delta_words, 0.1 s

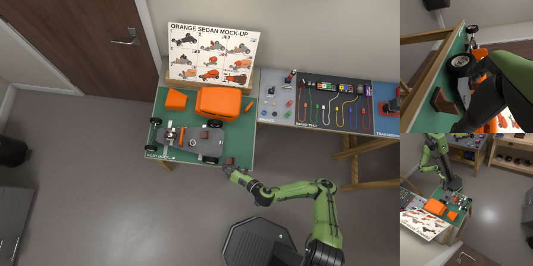R 177 1280 168, 0 70 72, -98 -14 13, 96, tips 15 -11 123, 24 104 125, 6 106 126, -10 40 66. Base. Camera 2220, 0 97 26, 100 0 0

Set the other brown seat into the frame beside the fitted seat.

R left 1 up 8 away 6 tipaway 1 cw 1 close 17t500511501i500488500m500489499r500500500
